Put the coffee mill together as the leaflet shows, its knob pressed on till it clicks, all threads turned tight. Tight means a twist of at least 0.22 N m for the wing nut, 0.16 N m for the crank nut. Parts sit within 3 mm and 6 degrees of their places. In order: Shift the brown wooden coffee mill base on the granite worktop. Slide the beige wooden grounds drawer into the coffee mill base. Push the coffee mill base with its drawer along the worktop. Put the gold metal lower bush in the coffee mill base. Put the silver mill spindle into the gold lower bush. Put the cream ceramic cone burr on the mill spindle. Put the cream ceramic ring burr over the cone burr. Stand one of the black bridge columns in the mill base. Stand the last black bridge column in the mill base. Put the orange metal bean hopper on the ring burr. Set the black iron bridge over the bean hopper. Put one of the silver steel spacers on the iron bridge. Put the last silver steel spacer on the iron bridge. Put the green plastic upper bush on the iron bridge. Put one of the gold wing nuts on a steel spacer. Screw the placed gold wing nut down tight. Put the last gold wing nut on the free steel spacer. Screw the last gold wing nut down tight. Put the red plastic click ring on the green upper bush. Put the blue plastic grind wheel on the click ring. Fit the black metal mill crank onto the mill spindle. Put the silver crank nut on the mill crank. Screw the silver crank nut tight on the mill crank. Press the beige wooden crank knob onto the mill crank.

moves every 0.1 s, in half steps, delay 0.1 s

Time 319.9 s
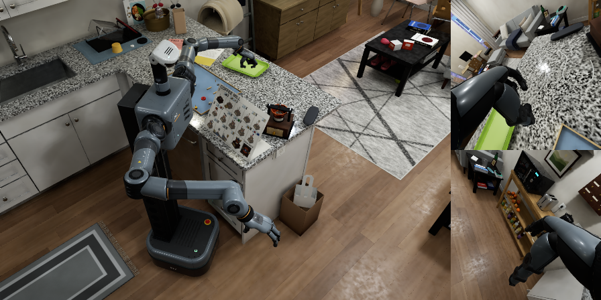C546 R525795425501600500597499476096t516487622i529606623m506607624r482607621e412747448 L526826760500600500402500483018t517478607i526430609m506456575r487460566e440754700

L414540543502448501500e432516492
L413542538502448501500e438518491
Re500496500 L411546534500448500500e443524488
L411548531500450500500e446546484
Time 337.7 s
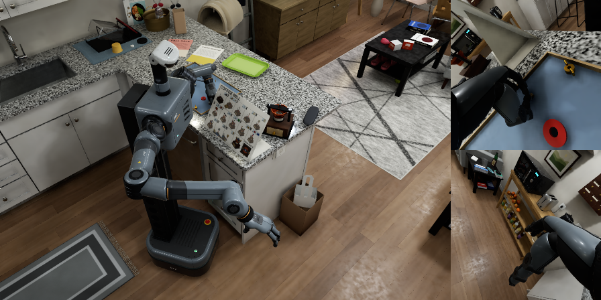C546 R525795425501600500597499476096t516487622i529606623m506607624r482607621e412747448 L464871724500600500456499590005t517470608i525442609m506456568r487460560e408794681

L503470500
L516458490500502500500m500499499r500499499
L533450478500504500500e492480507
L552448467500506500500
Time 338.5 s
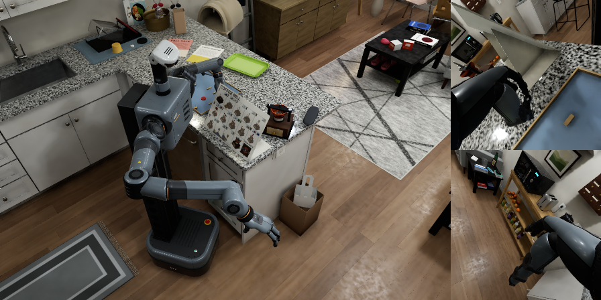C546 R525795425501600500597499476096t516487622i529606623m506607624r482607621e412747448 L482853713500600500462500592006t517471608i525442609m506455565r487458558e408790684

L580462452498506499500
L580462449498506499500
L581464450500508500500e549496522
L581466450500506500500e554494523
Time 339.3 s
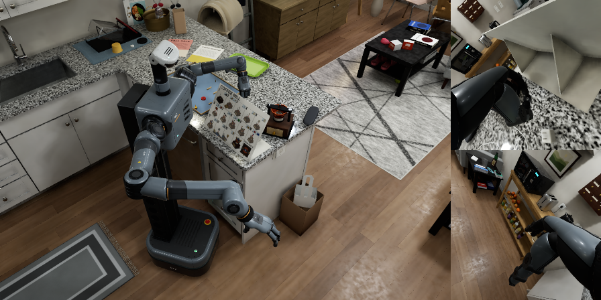C546 R525795425501600500597499476096t516487622i529606623m506607624r482607621e412747448 L519837690499600500473500596006t517471608i525442609m506455565r487458558e429789692

L584470450498506499500
L584472450500506497500
L583476449501508498500
L581478450500508500500e585484494
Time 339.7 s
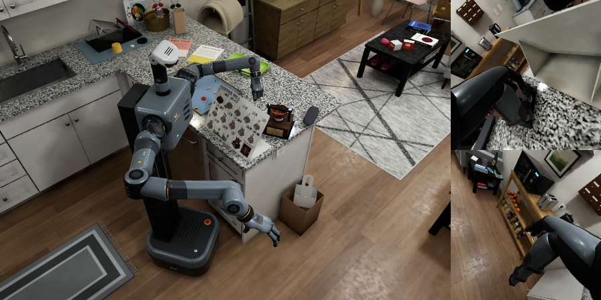C546 R525795425501600500597499476096t516487622i529606623m506607624r482607621e412747448 L537831679499600500478500597006t517471608i525442609m506455565r487458558e447788693

L579480453498508499500e581484489
L570488458500508497500
L553496466500506497500
L534504476
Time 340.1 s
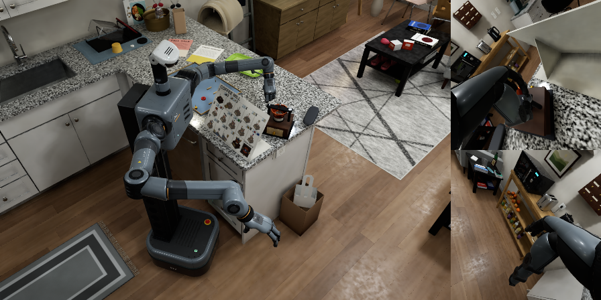C546 R525795425501600500597499476096t516487622i529606623m506607624r482607621e412747448 L554828669499600500484500599006t517471608i525442609m506455565r487458558e465785690

L520510488500502500500
L508508496
hold
hold
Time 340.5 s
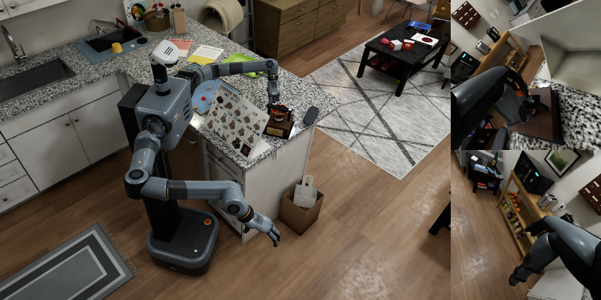C546 R525795425501600500597499476096t516487622i529606623m506607624r482607621e412747448 L558829667499600500485500599006t517471608i525442609m506455565r487458558e471786688

hold
L498502499501500498500
L500504497504500501500
L500504497506500502500
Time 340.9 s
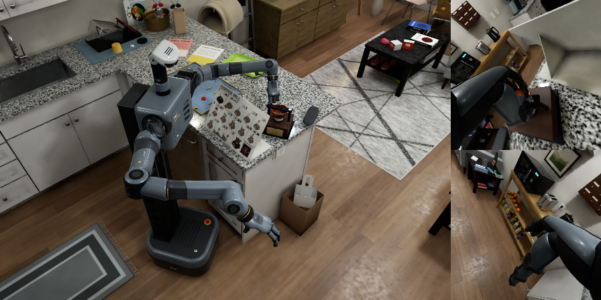C546 R525795425501600500597499476096t516487622i529606623m506607624r482607621e412747448 L558830667499600501485499599006t517471608i525442609m506455565r487458558e470786688

L500502497504500501500
L498506499
L499508502
L499508502
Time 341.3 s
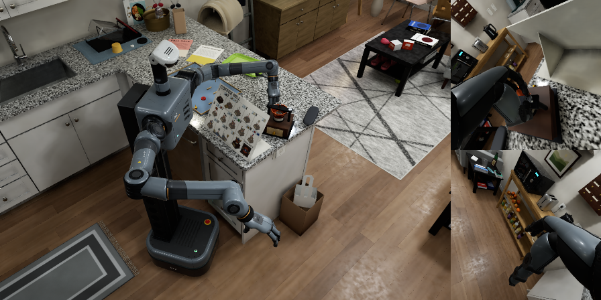C546 R525795425501600500597499476096t516487622i529606623m506607624r482607621e412747448 L558831666499600504485496599006t517471608i525442609m506455565r487458558e471786688

L500506500
L500504500
hold
hold
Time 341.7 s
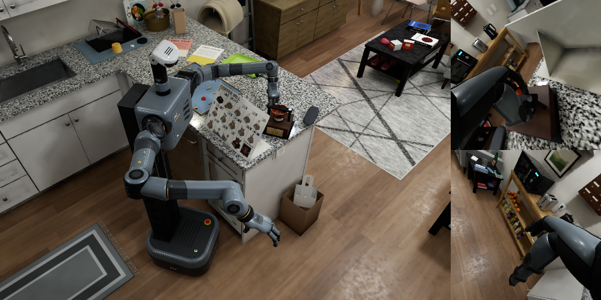C546 R525795425501600500597499476096t516487622i529606623m506607624r482607621e412747448 L558832666499600503485496599006t517471608i525442609m506455565r487458558e471786688

L500502500503500500500
L500506500504500498500
L500510500
L500512500
L500508500
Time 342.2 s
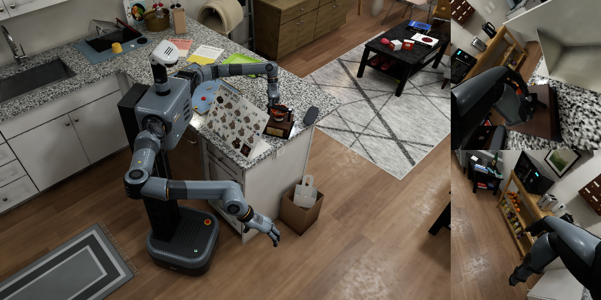C546 R525795425501600500597499476096t516487622i529606623m506607624r482607621e412747448 L558833666499600505485495599006t517471608i525442609m506455565r487458558e470786688

L500504500t501497499i500503499
Lt500499500i500501500
Lt500501500i500499500
Lt500502500i500498500
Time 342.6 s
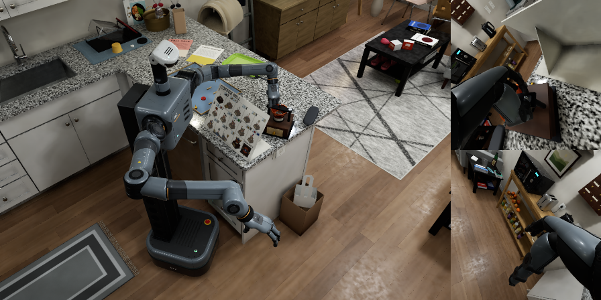C546 R525795425501600500597499476096t516487622i529606623m506607624r482607621e412747448 L558835667499600505485495599006t517471608i525442609m506455565r487458558e470787687

Lt500503500i500497500
Lt500506500i501492500m500501504r500501503
Li501491500m500500506r500501505
Lt500502500m500500506r500501506
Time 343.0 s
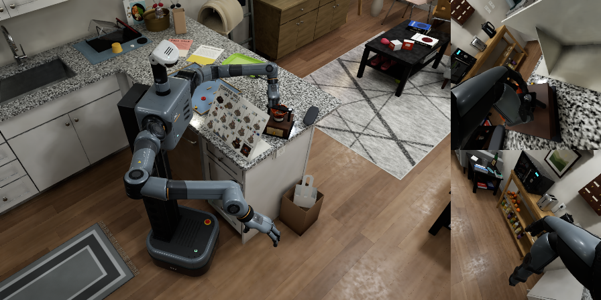C546 R525795425501600500597499476096t516487622i529606623m506607624r482607621e412747448 L558835666499600505485495599011t517474608i525438609m506455566r487459559e470787687

Lm500500505r500500505
Lr500500503
Lm500501502r500500502
L500492500
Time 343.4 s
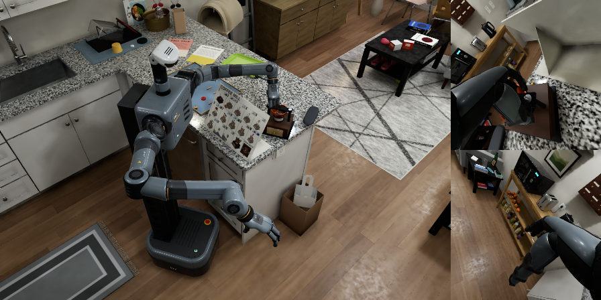C546 R525795425501600500597499476096t516487622i529606623m506607624r482607621e412747448 L558835666499600505485495599016t517476608i526431609m506456573r487459566e470787687

L500482500m500500501
L498472499
L498468499
L500478500
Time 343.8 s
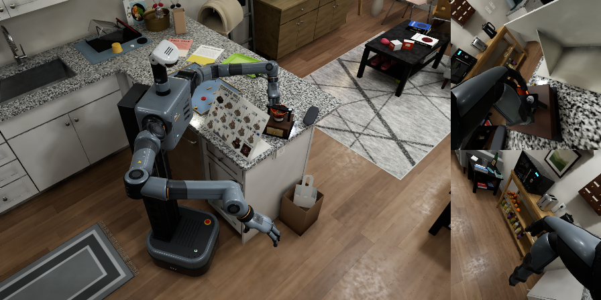C546 R525795425501600500597499476096t516487622i529606623m506607624r482607621e412747448 L558831666499600505485495599016t517476608i526431609m506456575r487460567e470786688

hold
hold
hold
Lt500501501i500499502m500500501
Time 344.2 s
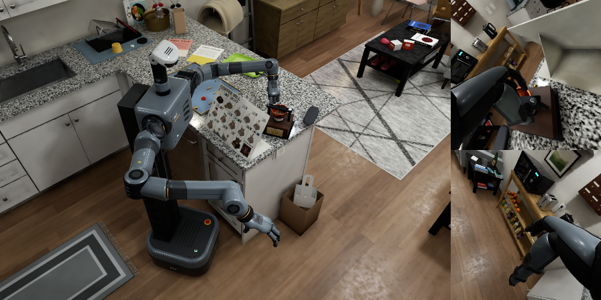C546 R525795425501600500597499476096t516487622i529606623m506607624r482607621e412747448 L558828666499600505485495599016t517476608i526431609m506456575r487460567e470785688

Lt500506508i501491510m500499512
Lt499519515i502477516m500486534
Lt500528513i502470512m500456546
Lt500529505i502476503m500442535
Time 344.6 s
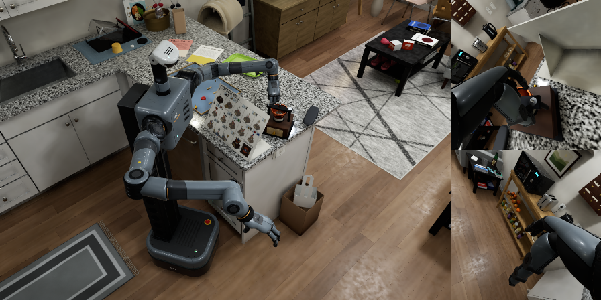C546 R525795425501600500597499476096t516487622i529606623m506607624r482607621e412747448 L558828666499600505485495599030t517484617i527420621m506455590r487460567e470785688

Lm500457514
Li501495498m500475501
hold
hold
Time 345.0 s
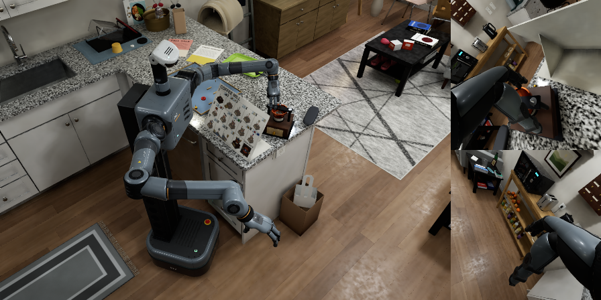C546 R525795425501600500597499476096t516487622i529606623m506607624r482607621e412747448 L558828666499600505485495599096t517512622i529399625m506399625r487460567e470785688

hold
hold
hold
L497478503t500493502i500499500m500502500
L492454509t500487502i500505500m500507500
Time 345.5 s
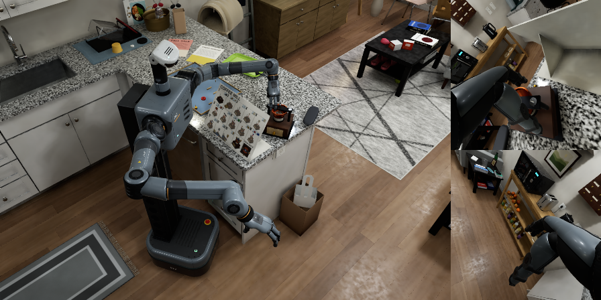C546 R525795425501600500597499476096t516487622i529606623m506607624r482607621e412747448 L558828666499600505485495599096t517512622i529398625m506393625r487460567e470785688

L478440524500494500500t500483501i499510500m500512500
L463438539500488500500i499511499m500512500
L446450557500484500500t500490500i499510500m500512500
L436464569499480502500t500492500i499511500m500512500
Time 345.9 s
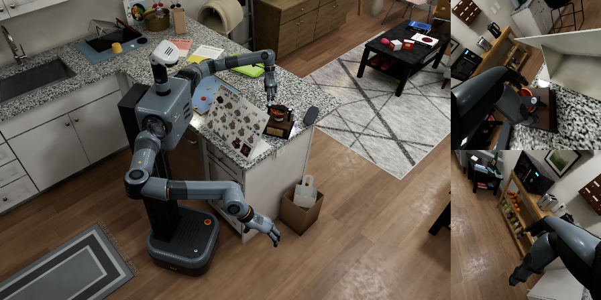C546 R525796425501600500597499476096t516487622i529606623m506607624r482607621e412747448 L552815673500600505479495598070t517495623i528409625m506406625r487460567e466781692

L430480574499480502500t500490500i499512500m500512500
L425492573499480502500t500494500m500511500
L424502572499480502500m500505500e424512505
L422508571499480502500t500501500i500501500m500501500
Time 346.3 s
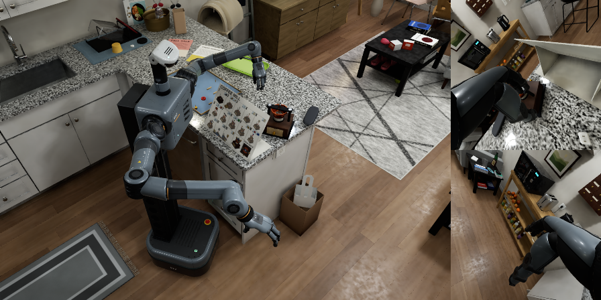C546 R525795425501600500597499476096t516487622i529606623m506607624r482607621e412747448 L536811689499600504464496593048t517486624i526422625m506421625r487460567e450782695

L419512568499482502500t500493499i500504499m500503499r500500499
L418518567500482500500t500499500i500501500m500502500r500501500
L417522564500482500500t500496500i500503500m500503500r500500499
L417524561499484502500t500501500i500499500m500500501r500500501
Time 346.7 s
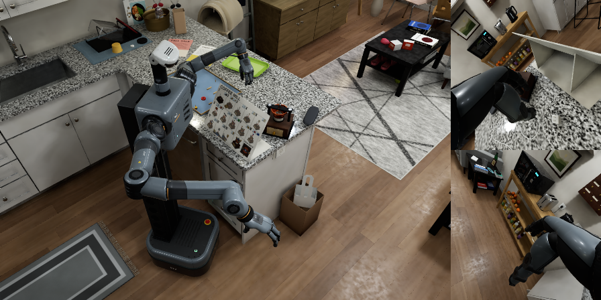C546 R525795425501600500597499476096t516487622i529606623m506607624r482607621e412747448 L518814704499600503451497587042t517483623i526424624m506423624r487460566e433786694

L417526559499484502500t500501500i500499500
L415528557499482502500m500499500e441504481
L414530556500482500500e442502479
L413530553500484500500
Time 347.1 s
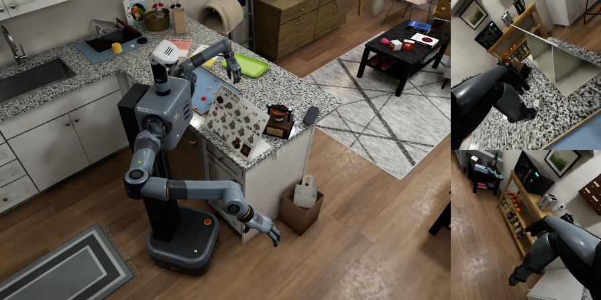C546 R525795425501600500597499476096t516487622i529606623m506607624r482607621e412747448 L500820717499600502440498580043t517483623i526424624m506423625r487460567e420789689

L411532549500484500500
L413534548500484500500
L412534545499484502500
L412534542499484502500
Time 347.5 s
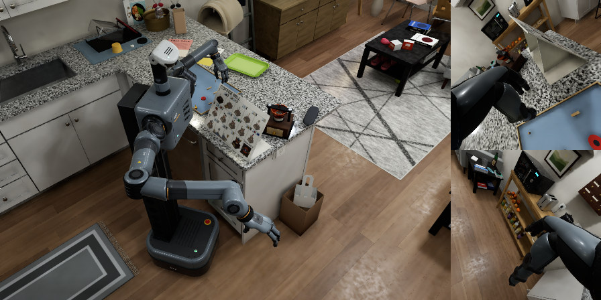C546 R525795425501600500597499476096t516487622i529606623m506607624r482607621e412747448 L480827728499600502430498571044t517483623i526423624m506423625r487460567e409790684

L410538541500482500500
L410538538500482500500
L407540535502484501500
L408540534502484501500
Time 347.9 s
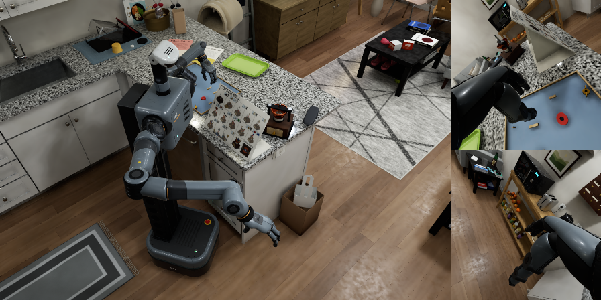C546 R525795425501600500597499476096t516487622i529606623m506607624r482607621e412747448 L460835737499600501421499561044t517483623i526423624m506423625r487460567e402791679

L411540531500484500500
L408542528500482500500
L408544528500482500500
L407546525500482500500
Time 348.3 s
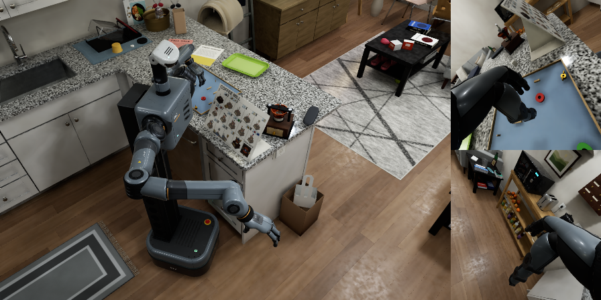C546 R525795425501600500597499476096t516487622i529606623m506607624r482607621e412747448 L439844744499600501414499550044t517483623i526423624m506423625r487460567e398791676

L411546524500482500500
L417544520500480500500
L431540516500482500500
L444538512502486501500
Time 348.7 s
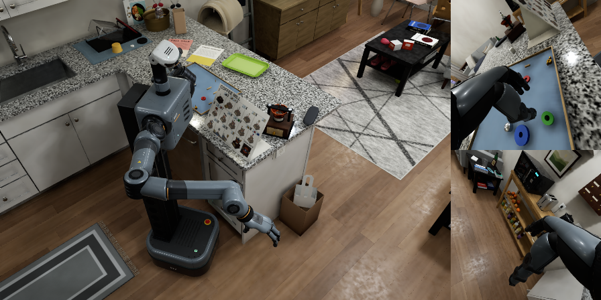C546 R525795425501600500597499476096t516487622i529606623m506607624r482607621e412747448 L420854749500600500407500537044t517483623i526423624m506423625r487460567e397791676

L464530507502492501500
L482520503502496501500
L493510502
hold
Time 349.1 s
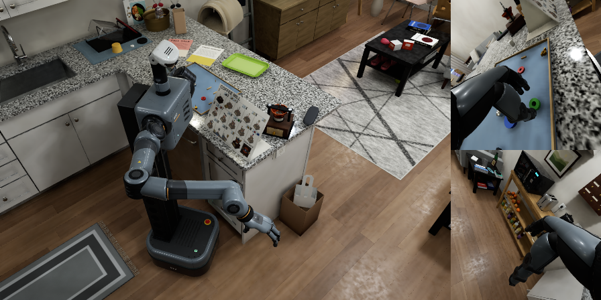C546 R525795425501600500597499476096t516487622i529606623m506607624r482607621e412747448 L413860751500600501405500532044t517483623i526423624m506423625r487460567e399791677

hold
L498508499
L497518500
L500528500
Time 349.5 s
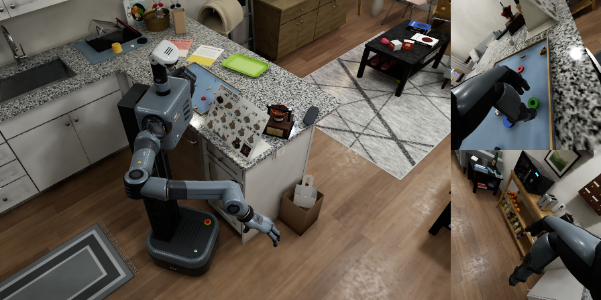C546 R525795425501600500597499476096t516487622i529606623m506607624r482607621e412747448 L412862751500600501405499532044t517483623i526423624m506423625r487460567e400791678

L502532501
L502524501
L500514500
hold
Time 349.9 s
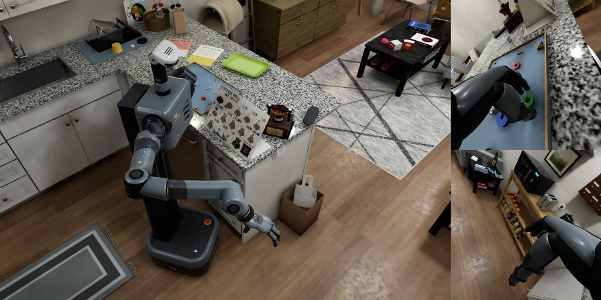C546 R525795425501600500597499476096t516487622i529606623m506607624r482607621e412747448 L412867751499600501405499532044t517483623i526423624m506423625r487460567e403792680

hold
Lt500497500i500502500m500503500
Lt500495500i500505500m500505500
Lt500495500m500505500
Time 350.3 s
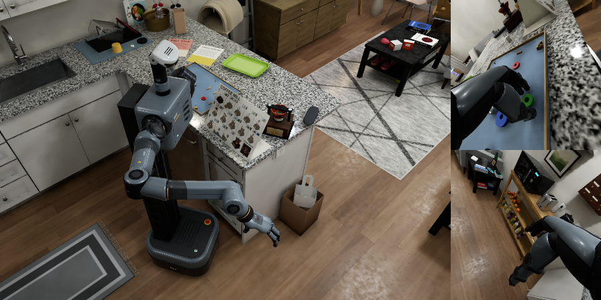C546 R525795425501600500597499476096t516487622i529606623m506607624r482607621e412747448 L412868751499600501405499532041t517482623i526424624m506424625r487460567e404792680

Lt500496500i500504500m500505500
Lt500496500i500504500m500505500
Lt500496500i500504500m500505500
Lt500496500i500504500m500505500
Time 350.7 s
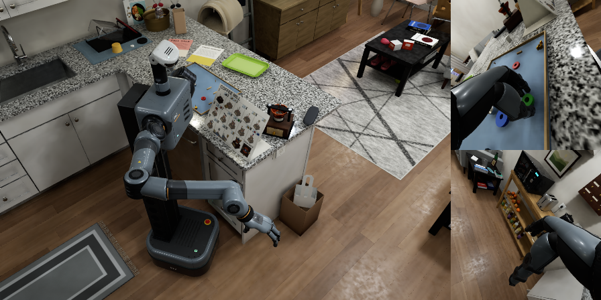C546 R525795425501600500597499476096t516487622i529606623m506607624r482607621e412747448 L412868751499600501405499532030t517477624i526430624m506431625r487460567e404792680

Lt500496500i500504500m500505500
Lt500496500i500504500m500505500
Lt500501500i500502500m500501500
Lt500495499m500502499r500500499
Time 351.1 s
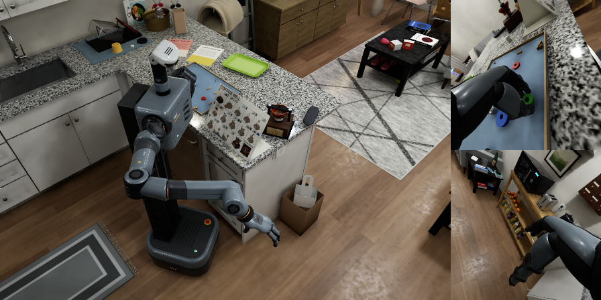C546 R525795425501600500597499476096t516487622i529606623m506607624r482607621e412747448 L412868751499600501405499532024t517475624i525434625m506435625r487460567e404792680

Lt501490498i500503499m500504498r500500497
Lt501485496i500505498m500506497
Lt501487497r500500497
Lt501487497i499507499m500507498r500500497
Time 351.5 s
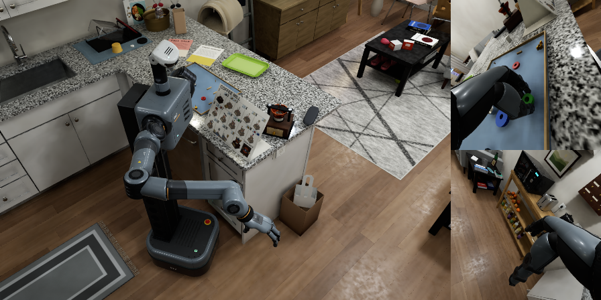C546 R525795425501600500597499476096t516487622i529606623m506607624r482607621e412747448 L412868751499600501405499532021t517473623i525434624m506435624r487460564e404792680

Lr500500497
Lr500500497
L500498500r500500497
L499484502
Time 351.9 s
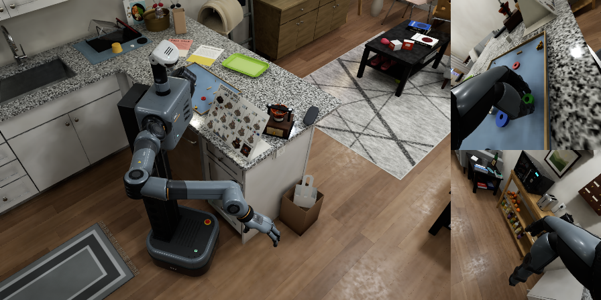C546 R525795425501600500597499476096t516487622i529606623m506607624r482607621e412747448 L412868751499600501405499532021t517473623i525434625m506436625r487460561e404792680

L502468501r500499497
L514452496498502499500
L530440491498506499500
L557438487500514500500r500499499
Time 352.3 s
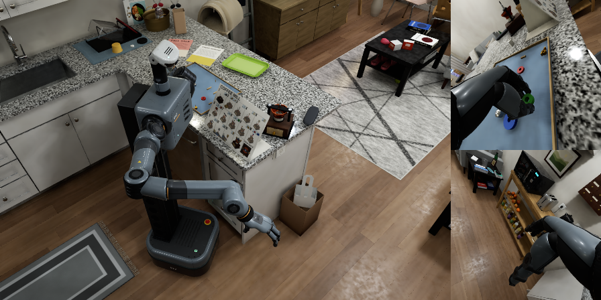C546 R525795425501600500597499476096t516487622i529606623m506607624r482607621e412747448 L415859750500600500406500533021t517473623i525434625m506436625r487459557e400791678

L578440483500520500500e483494492
L589446479500522500500
L593454477500522500500
L595458474498522499500
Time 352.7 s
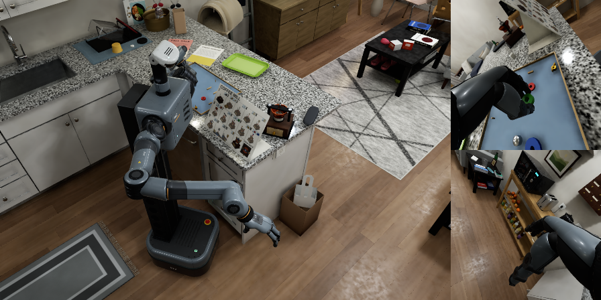C546 R525795425501600500597499476096t516487622i529606623m506607624r482607621e412747448 L432847746499600501412499547021t517473623i525434625m506436625r487458557e396791675

L597462473498522499500
L596464470498522499500
L596466467498522499500
L597468465498520499500
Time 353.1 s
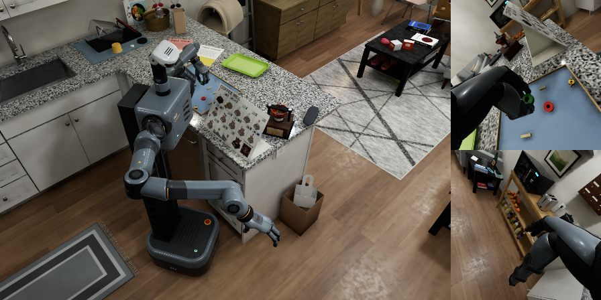C546 R525795425501600500597499476096t516487622i529606623m506607624r482607621e412747448 L454838739500600501421499561021t517473623i525434625m506436625r487458557e399791677

L596470464500520500500
L595470461500520500500
L595472459498520499500
L596472457498520499500
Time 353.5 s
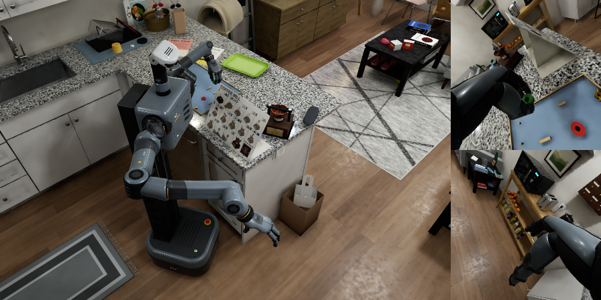C546 R525795425501600500597499476096t516487622i529606623m506607624r482607621e412747448 L475832731500600501432499573021t517473623i525434625m506436625r487458557e406791682

L595474456500520500500
L592476453500520500500
L591476450500520497500e551492523
L591476450500518497500
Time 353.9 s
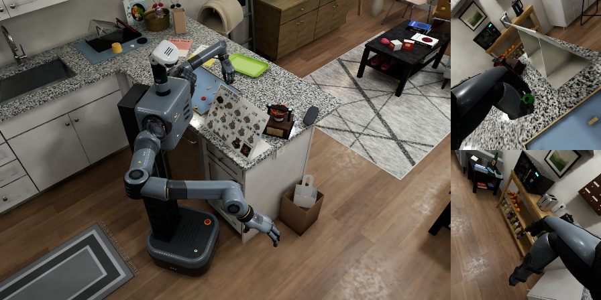C546 R525795425501600500597499476096t516487622i529606623m506607624r482607621e412747448 L496826721499600500444499583021t517473623i525434625m506436625r487458557e417791687

L590476449500518500500
L588478445500520500500
L588478442500520500500
L587480440498520499500
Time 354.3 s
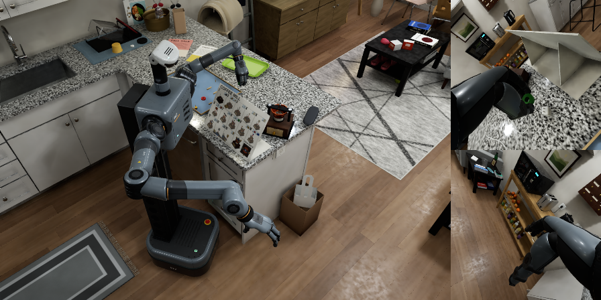C546 R525795425501600500597499476096t516487622i529606623m506607624r482607621e412747448 L516821709499600500457499590021t517473623i525434625m506436625r487458557e431789692

L586482438500520497500
L584482437501520498500
L583482436500520500500
L581484434498522499500e578476496
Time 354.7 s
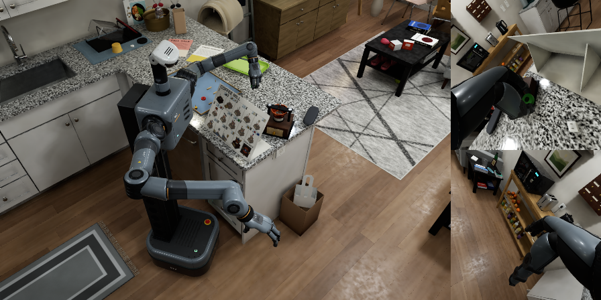C546 R525795425501600500597499476096t516487622i529606623m506607624r482607621e412747448 L535817695499600501472499596021t517473623i525434625m506436625r487458557e448786694

L582484433500522497500
L581486432500522497500
L578488429498522499500
L575492427498522499500
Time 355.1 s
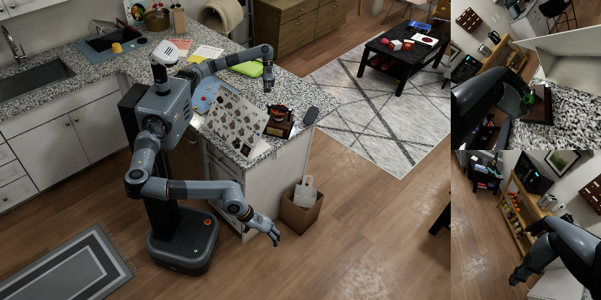C546 R525795425501600500597499476096t516487622i529606623m506607624r482607621e412747448 L553814680499600500488500599021t517473623i525434625m506436625r487458557e467781691

L572494430500524497500
L560498438500522497500
L546502450501518498500
L530508465501514498500
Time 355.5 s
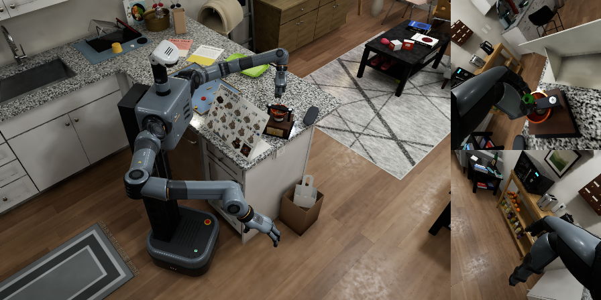C546 R525796425501600500597499476096t516487622i529606623m506607624r482607621e412747448 L568813665499600500505500600021t517473623i525434625m506436625r487458557e486779682

L519508479
L508506491498502499500
hold
hold
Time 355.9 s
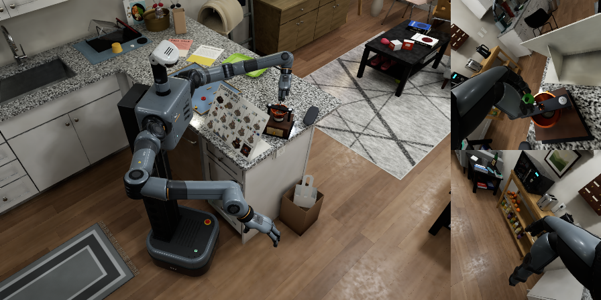C546 R525795425501600500597499476096t516487622i529606623m506607624r482607621e412747448 L571815661500600500511500599021t517473623i525434625m506436625r487458557e492779677

hold
L500502500499500502500
L499504502499500504500
L500504503498500506500
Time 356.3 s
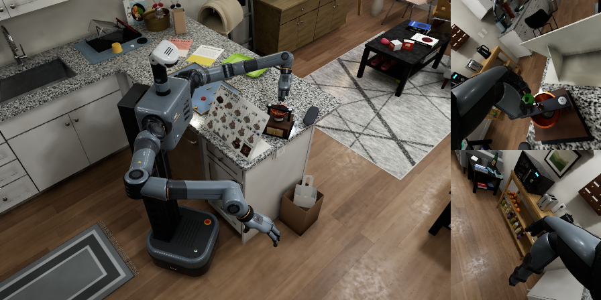C546 R525795425501600500597499476096t516487622i529606623m506607624r482607621e412747448 L571815661499600499510501599021t517473623i525434625m506436625r487458557e492779677

L502504501498500506500
L500510500
L499516502
L499514502
